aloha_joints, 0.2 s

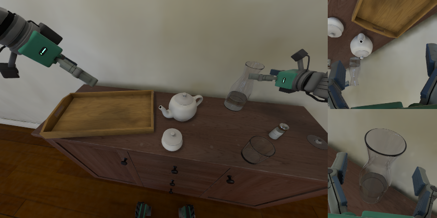R joints 116 74 53 114 24 18 72, 613 -387 112, 88 32 -34, 34 -94 0, 100. L joints 170 40 19 129 -50 -32 4, 439 251 194, 41 -34 -85, 64 77 0, 116. Torso joints 299. Base. Head 3 46. Camera 123 2 384, 70 3 -72, 5 -100 0
[2.967, 0.705, 0.338, 2.245, -0.865, -0.565, 0.068, 1.00, 2.018, 1.289, 0.931, 1.989, 0.427, 0.314, 1.261, 0.86, 0.299, 0.000, 0.000, 0.000, 0.046, 0.796]

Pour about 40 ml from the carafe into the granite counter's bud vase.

[2.968, 0.706, 0.338, 2.246, -0.865, -0.565, 0.068, 1.00, 1.876, 1.226, 1.029, 1.918, 0.304, 0.307, 1.375, 0.72, 0.299, 0.000, 0.000, 0.000, 0.046, 0.796]
